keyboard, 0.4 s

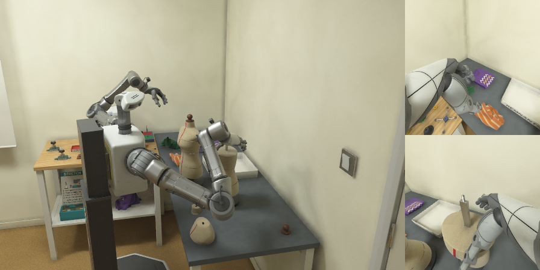R 126 670 1657, -21 81 55, 93 0 36, 104, tips 6 -30 123, 25 132 122, 6 131 122, -11 132 119. L -260 580 2217, 52 82 -21, -37 -1 -93, 59, tips 12 -13 134, 25 -89 136, 7 -88 135, -11 -43 71. Base. Camera 985, 0 34 94, 100 0 0

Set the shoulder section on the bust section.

R> d21 r8 s40 q4 j2
